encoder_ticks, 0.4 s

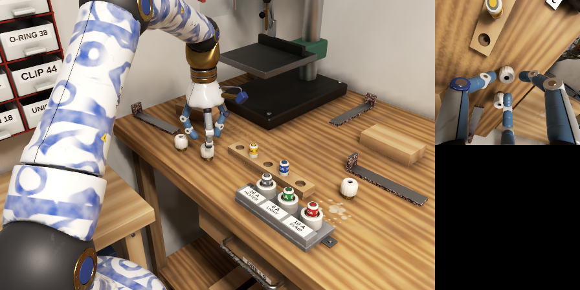R joints -17 45 -7 74 6 62 -150, 607 131 947, -1 0 -100, -94 35 1, 47, tips 0 -31 147, 27 16 147, -27 16 147. Torso joints 551. Base. Camera -102 -328 1445, 73 44 -53, 50 -87 -4
1849,2563,1968,2887,2115,2753,347,47,0,-31,147,27,16,147,-27,16,147,551,0,0,2048

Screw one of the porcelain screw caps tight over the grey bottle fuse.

1848,2565,1969,2890,2113,2746,346,47,0,-31,147,28,16,147,-27,16,147,550,0,0,2048
